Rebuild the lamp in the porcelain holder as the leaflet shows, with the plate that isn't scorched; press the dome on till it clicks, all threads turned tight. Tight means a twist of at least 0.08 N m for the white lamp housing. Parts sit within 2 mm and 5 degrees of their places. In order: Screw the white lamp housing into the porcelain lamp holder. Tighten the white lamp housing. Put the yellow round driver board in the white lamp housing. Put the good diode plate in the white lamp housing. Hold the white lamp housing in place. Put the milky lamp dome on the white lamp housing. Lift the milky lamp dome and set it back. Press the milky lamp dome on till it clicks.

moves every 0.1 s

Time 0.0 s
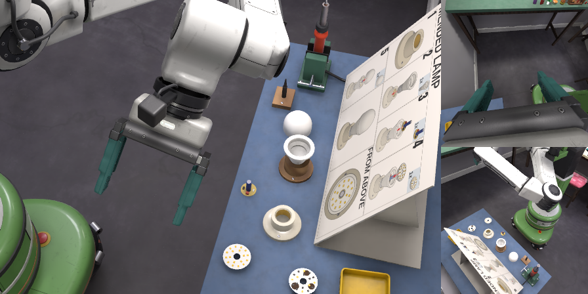C554 R476683361464573442407478531094e502672471

R500500500500500500480
R505505506501500499500
R513512516502500498500
R521520527504500497500
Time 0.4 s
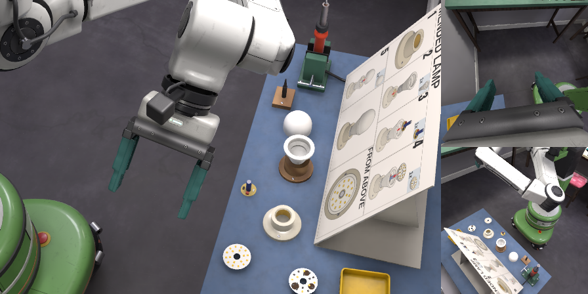C554 R480686366465574443407479530079e499674474

R527527534506501496500
R530530537507501495500
R531530538508501494500
R532530539510501493500e481495520
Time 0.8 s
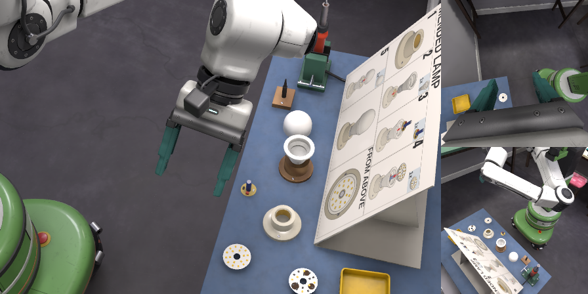C554 R492699381470582452406483530074e489679484

R532530539511501493500
R531530539511501493500
R531530539511501492500
R532530540511501492500
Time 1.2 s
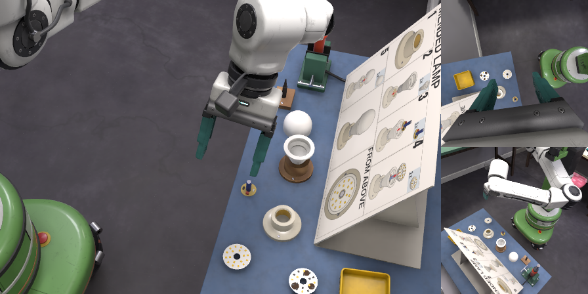C554 R506712398479591466405489529074e482677490

R532530540512502492500
R532529540512502492500e493492507
R532529539511501492500e493492507
R532529539510501493500e495494505
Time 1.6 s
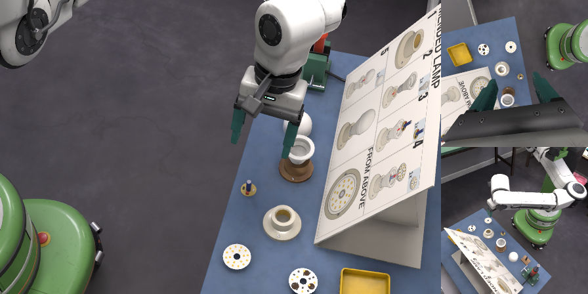C554 R519725415488598481405494530074e479674493

R532529539510501493500e496495504
R532529539510501494500
R531530538509501494500
R527532532507501495500
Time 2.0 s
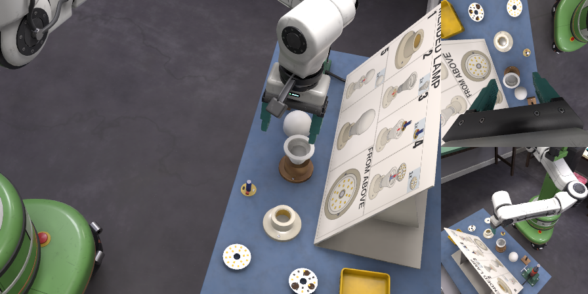C554 R533738432496600495405498531074e477674494

R521534526506501496500
R514533516504500497500
R507528508503500498500e500510497
R502518503e501504498
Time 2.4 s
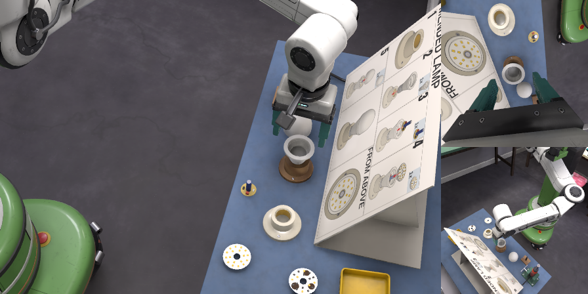C554 R538751438499600500405499532074e477679493

R501507501
hold
R500500499
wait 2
R500508499
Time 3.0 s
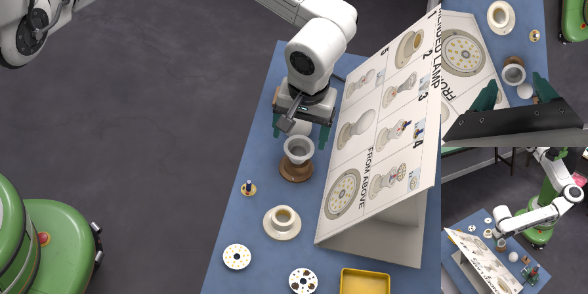C554 R538752438500600500405500531074e478679492

R501517499
R501519499
R500516499
R500513499
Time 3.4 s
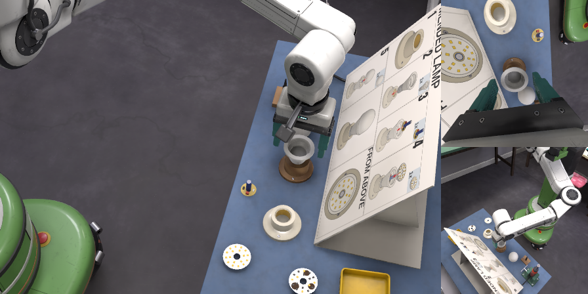C554 R538759438500600500405500532074e478683491

R500510499500500499476
R500506500
R499503500
hold
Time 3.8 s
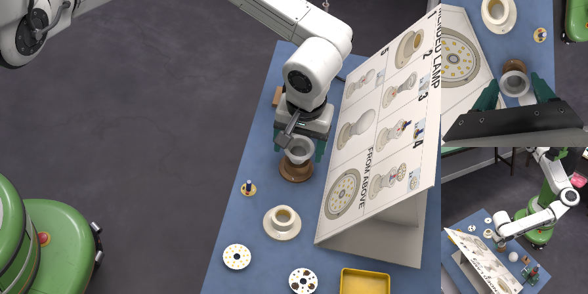C554 R538762438500600500405500532064e477685491

hold
hold
hold
R500499500500500500492
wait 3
R500488500
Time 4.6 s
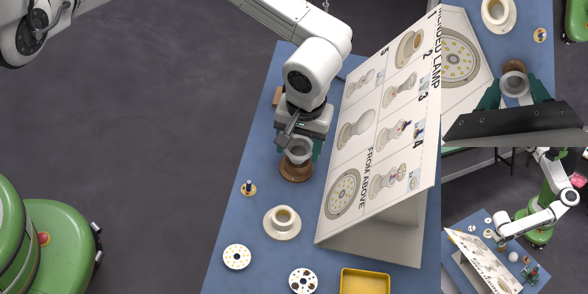C554 R538762438500600500405500532057e477685491

R500475499e502486504
R498467492e505480504
R495468483
R492479470
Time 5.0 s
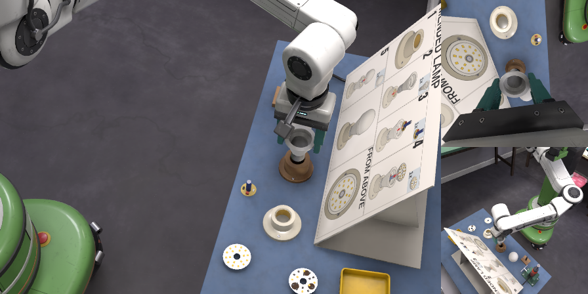C554 R537750434501600500405501532057e479679492

R488492459
R487499454e521505482
R488500455e522504480
R489502460499500501500e519506481
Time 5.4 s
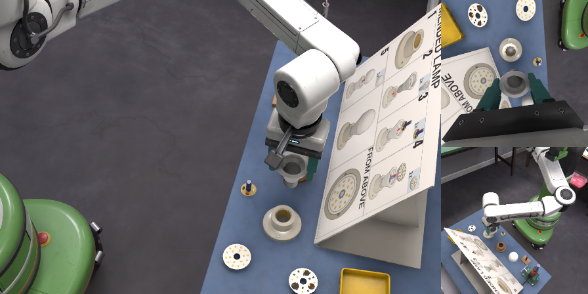C554 R533748416500600501405500531057e487680485

R491506467e515508483
R494511480
R497515490
R499511497
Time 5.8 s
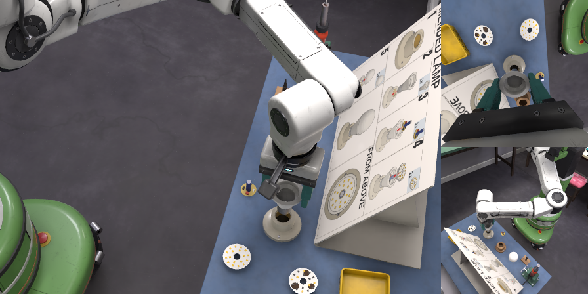C554 R530753407499600500405500531057e492684479

hold
hold
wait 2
R500501500
R500503500
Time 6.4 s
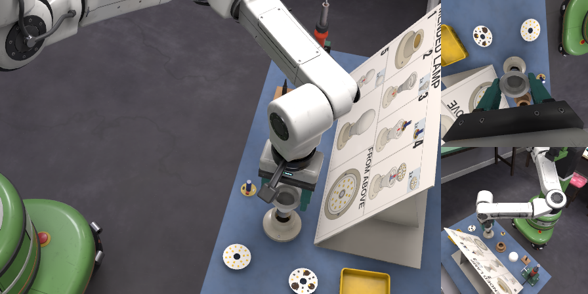C554 R530754406500600500405500531057e491685479

R500504500
R500504500500500499500
R499505500
R499505500
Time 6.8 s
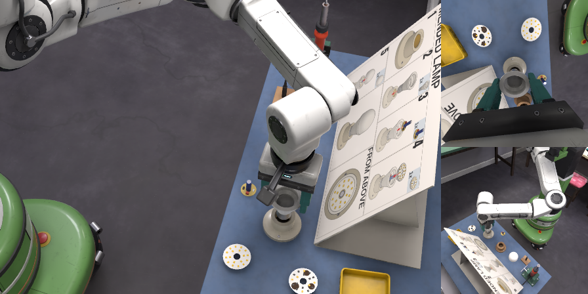C554 R530756406500600499405501531057e491686479

R500505500
R500505500
R500505500
R500504500
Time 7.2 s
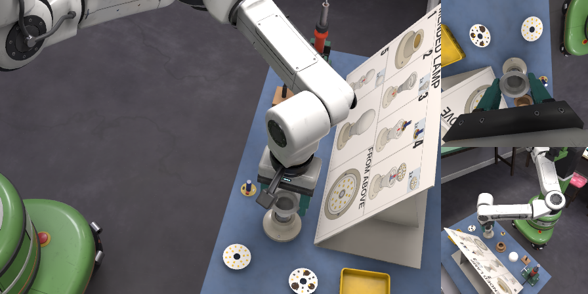C554 R530758406500600499405500531057e491687478

R500502500
R500500500
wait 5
R500500500500503500500
R500500500500521500500
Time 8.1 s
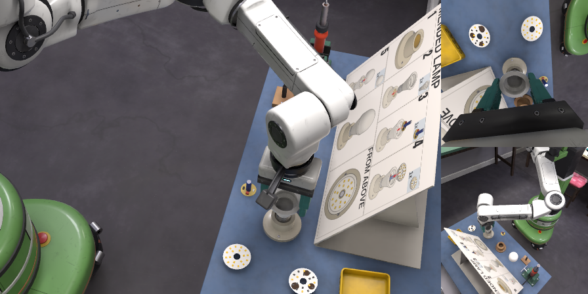C554 R530758406500600500406500533057e491687478

R500500500500541500500
R500500500501551500500e508483500
R500500500501553499500
R500500500500553500500e507483500
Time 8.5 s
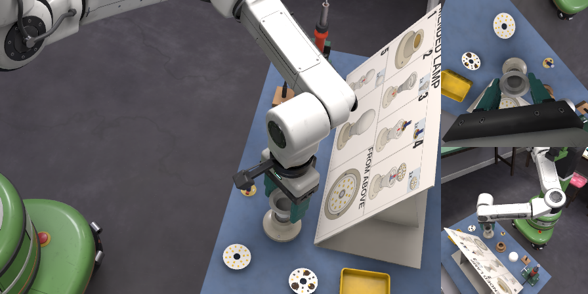C554 R530759407500600500447500585057e493682478

R500500500500552500500
R500501500500552500500
R500501500500553500500e506486498
R500501500500553499500
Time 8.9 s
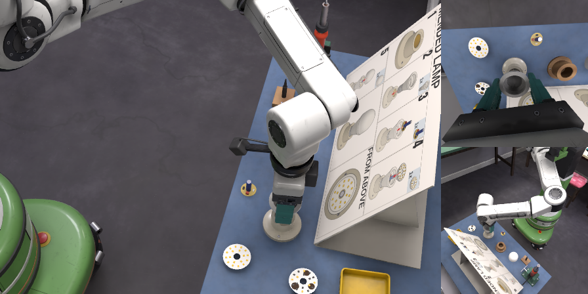C554 R530759407500600500521500598057e496676478

R500501499500553499500
R500501499500553500500e506488497
R500501499500552500500
R500501499500552500500
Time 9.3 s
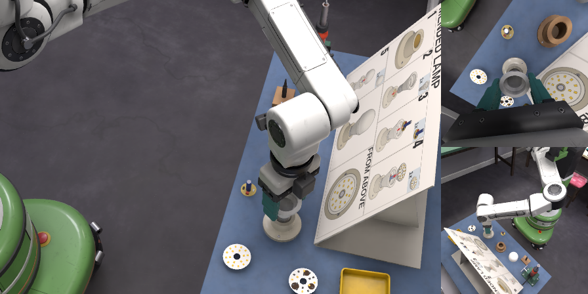C554 R530759407500600500584500555057e498671477

R500501499500553500500e501499499
R500501499500553499500e499503500
R500501499500552499500
R500501499500552500500
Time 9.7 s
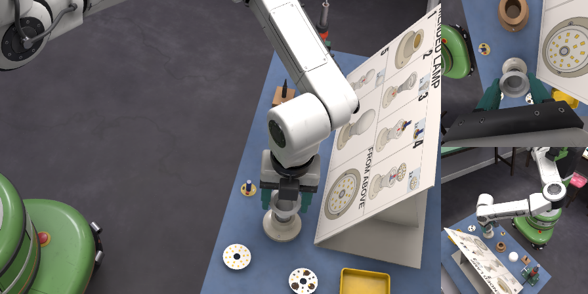C554 R530759407500600500598500481057e498670477

R499501499500553500500e501500499
R499500499500553499500e498505501
R499500499500553500500
R499500499499553500500
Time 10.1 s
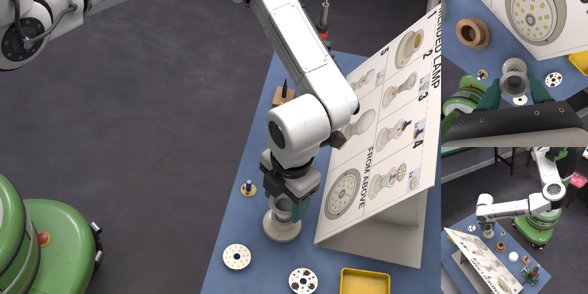C554 R530759407500600501556500417057e498670476

R499500499499553500500e498503502
R499500499500552500500
R499500499500552500500
R499500499500553500500
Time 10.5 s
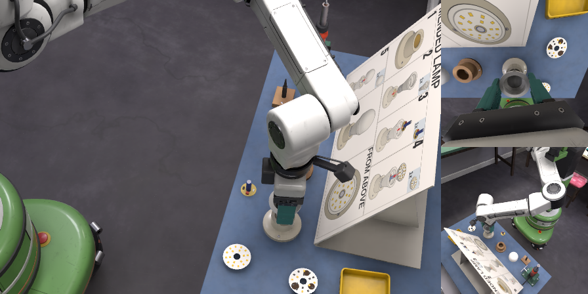C554 R530759407500600500483500402057e499669476

R499500499500550500510e499501501
R499500500500536500509
R499500500500520500500
R499500500500508501500
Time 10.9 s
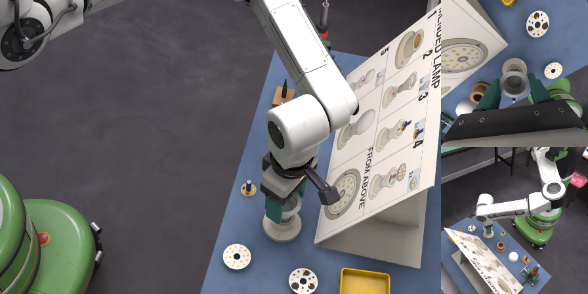C554 R530759407501600500434500425057e499669476

hold
R500500500500500500500
hold
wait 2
R500499500500479500500
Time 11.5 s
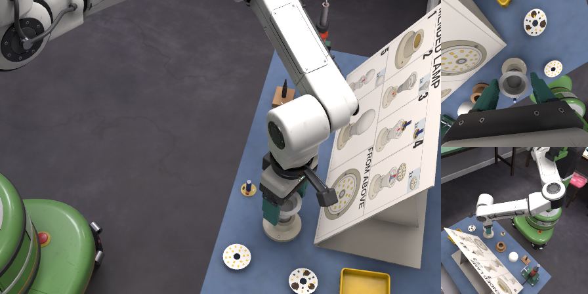C554 R530759407500600500433500426066e499669476

R500499500500457500500
R500500500500448500500e497509501
R500500500500447500500
R500500500500447500500
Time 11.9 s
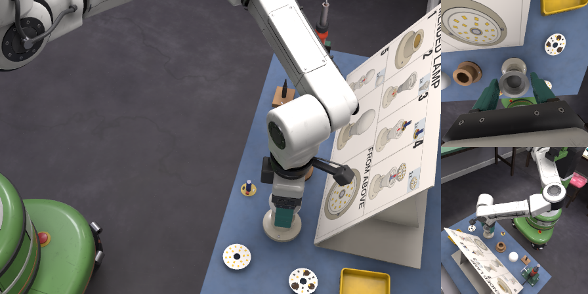C554 R530759406500600500496500400066e497673477

R499500500500447500500
R500500500500448500500e495511502
R500499500500448500500
R500500501501447500500
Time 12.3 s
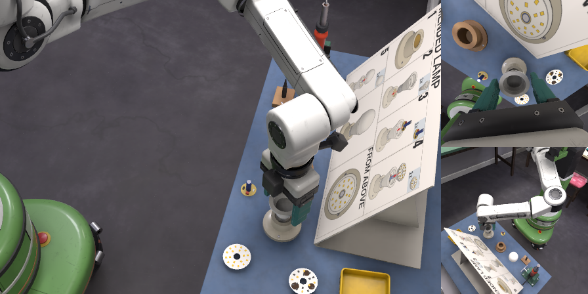C554 R530759407500600500567500425066e495678478

R500500500500447500500
R500500500500448500500e494513501
R500499500500448500500
R499499500500447500500
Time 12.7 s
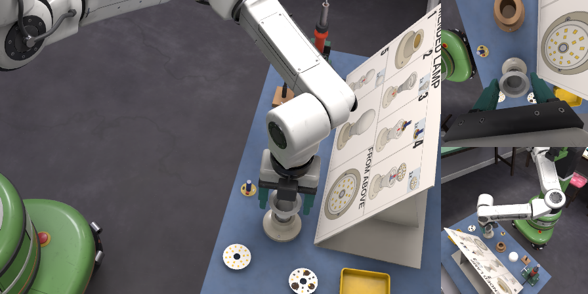C554 R530759407500600500600500493066e492685478

R499500500500447500500e493516499
R500500500500448500500
R500500500500448500500
R500500499500447500500e493518497
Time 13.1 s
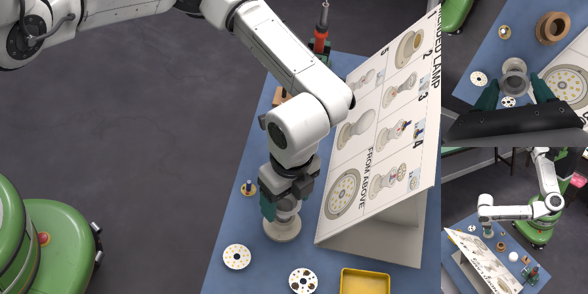C554 R530759407500600500576500565066e488692478

R500500500500447501500
R500500500500448501500
R500500500500448500500
R499500500501447500500e491518494
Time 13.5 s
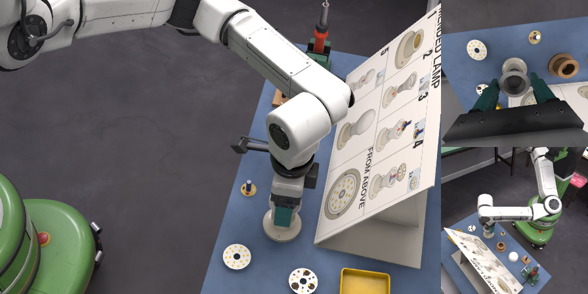C554 R530759407500600500509500600066e484701476

R499500500500447500500
R500499500500448500500
R500500500500448500500e490521491
R500500500500447500500e495512494
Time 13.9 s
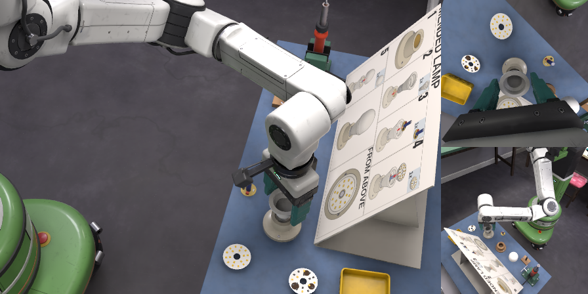C554 R530759407500600500436500577066e480709472

R500500500500447500500e497507496
R500499500500448500500e499501499
R500500500500451500487e498504497
R500500500500464500500
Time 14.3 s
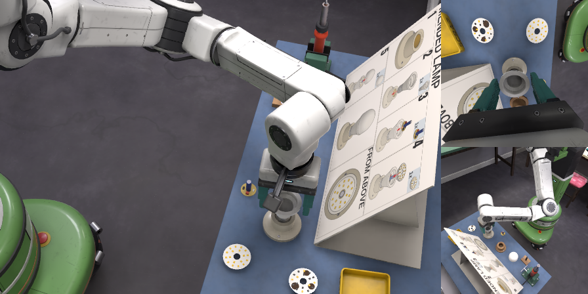C554 R530759407500600500401500512066e479712471

R500500500500480500500
R499499500500492500500
hold
hold
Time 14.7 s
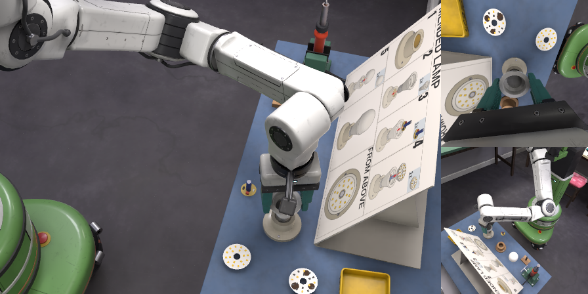C554 R530759407500600500400500493057e478714470

hold
hold
R500499500500522500500e506489506
R500499500500543500500
R500499500500552500500e512477511
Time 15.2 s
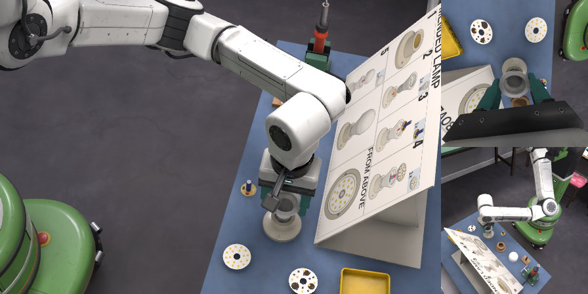C554 R530759407500600500405500532057e480710472

R500499500500553500500
R500499500500553500500e511477509
R500499500500552500500
R500499500500552499500e510478507
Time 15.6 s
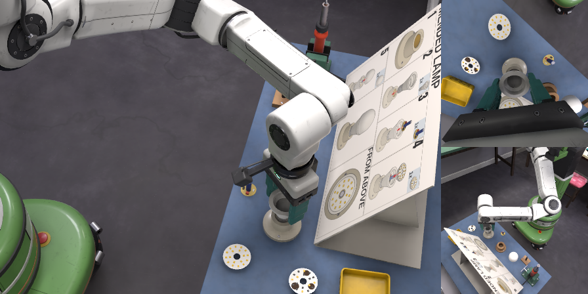C554 R530760407500600500455500589057e484701476

R500499500500553499500
R500499500500553500500
R500499500500552500500e510480503
R500499500500552500500
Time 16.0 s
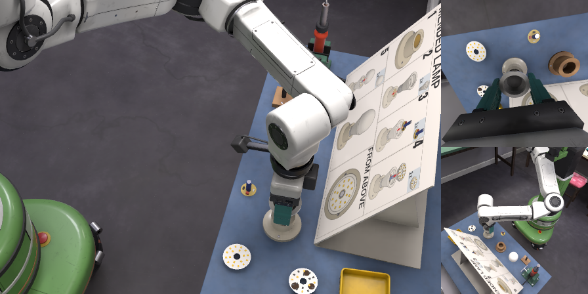C554 R530760407500600499531501595057e488692478

R500499500500553500500
R500499500500553500500e508482501
R500499500500552499500
R500499500500552499500
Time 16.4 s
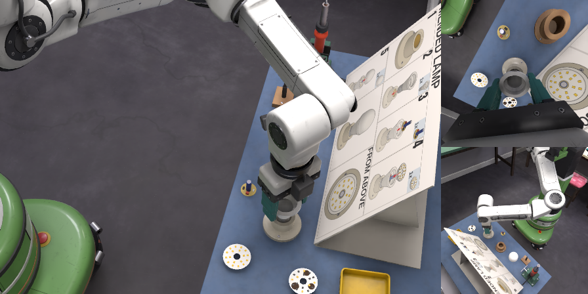C554 R530760407500600499588500547057e492685478

R500499500500553499500e508483499
R500499500501553499500
R500499500501553499500
R500499500500552500500
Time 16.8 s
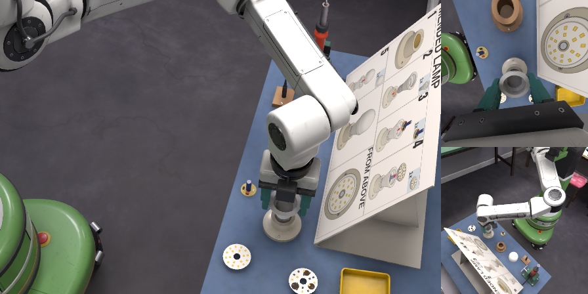C554 R530760407500600500596500471057e495679478

R500499500499552500500e505486499
R500499500500553500500
R500499500500553499500
R500499500500553499500e505487498
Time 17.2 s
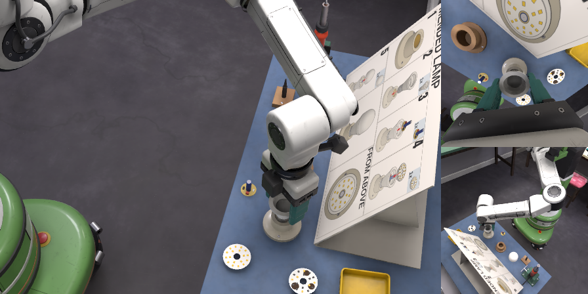C554 R530760407500600500548500412057e497674477

R500499500500552500500
R500499500500552500500
R500499500500553500500e501498499
R500499500500553500500e499503500
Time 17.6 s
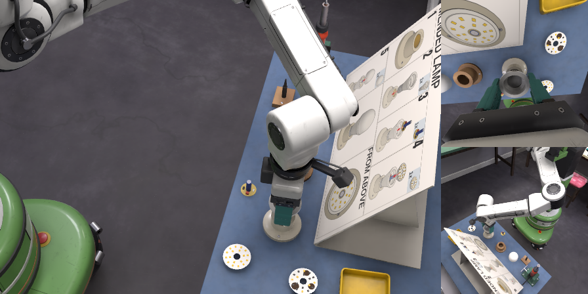C554 R530760407500600500473500404057e498670476

R500499500500550500510
R500499500500536500500
R500499500500520500500
R500499500500508500500
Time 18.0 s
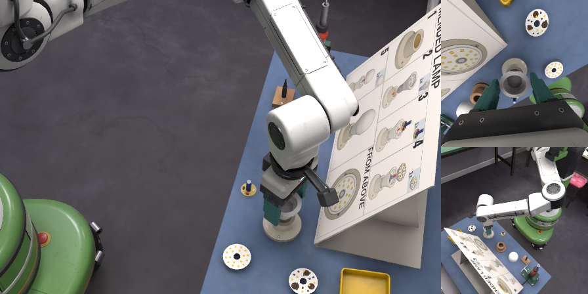C554 R530760407500600500433500426067e499670476

hold
hold
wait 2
R499500500500479500500
R499500500500457500500
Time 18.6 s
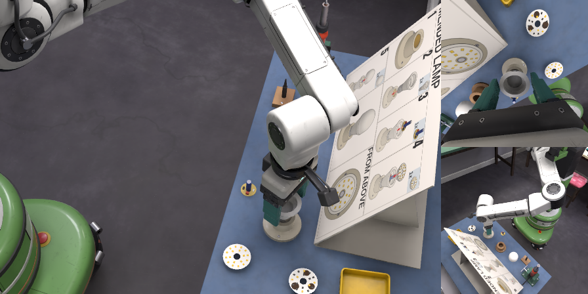C554 R530760407500600500442500419067e498670476

R500500500500448500500e496510502
R500500500500447500500
R500499500500447500500
R499499500500447500500e495511502
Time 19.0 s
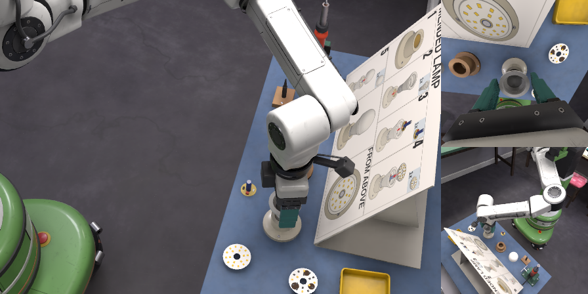C554 R530760407500600500515500401067e496676478

R500500500500448500500
R500500499500448500500
R500500500500447500500
R500499500500447500500e494513501
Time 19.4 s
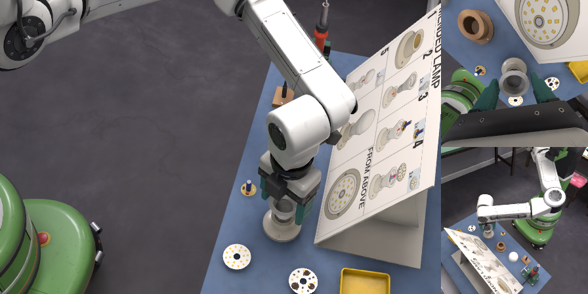C554 R530760407500600500580500440067e493681478

R500500500500448500500
R500500500500448500500
R499500500500447500500e494515499
R499499500500447500500
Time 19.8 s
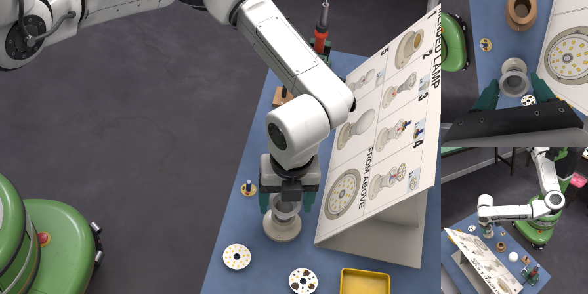C554 R530760407500600500599500513067e491688478

R500499500500448500500
R500500500500448501500
R500500500500447501500e493517496
R500500500500447500500
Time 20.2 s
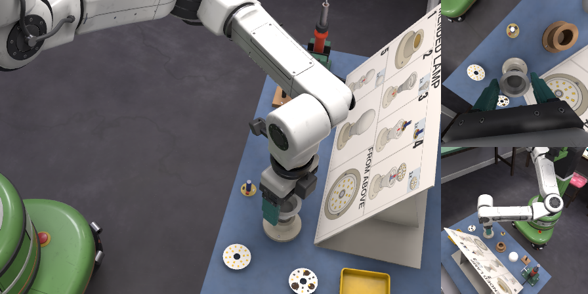C554 R530760407500600499562501579067e487695477

R500500500501448500500
R499500500500448500500
R500500500500447500500e491519494
R500500500500447500500
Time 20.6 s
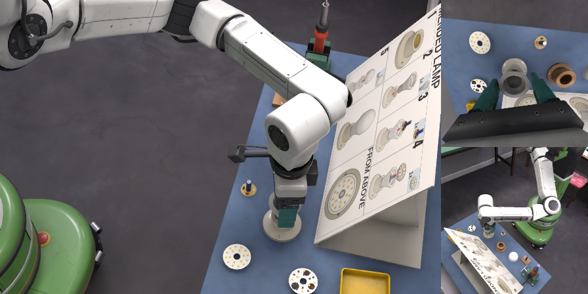C554 R530760407500600500489500599067e483704475

R500500500500448500500
R499499500500448500500e489521490
R500499500500447500500e494512493
R500500500500447500500e498504497
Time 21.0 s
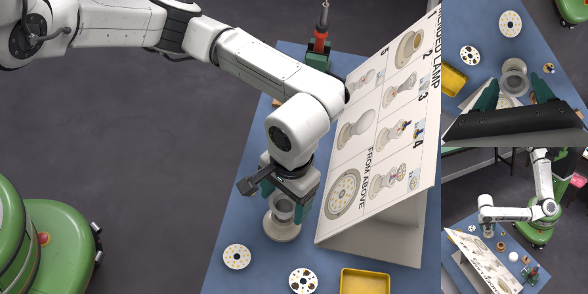C554 R530760407500600500422500563067e479712472

R500500500500448500500e500500500
R499500500500451500487
R500500499500464500500e496509494
R500500499500480500500
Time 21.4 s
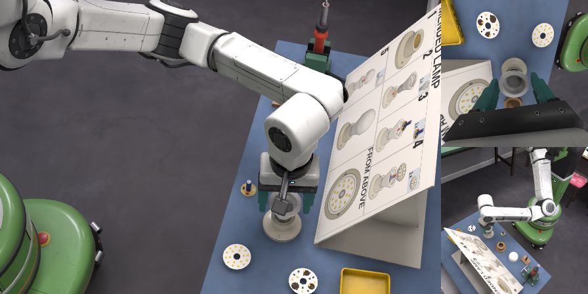C554 R530760407500600500400500500067e478714470

R500500500500492500500
hold
hold
hold
R500499500500500500496
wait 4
R499498500
hold
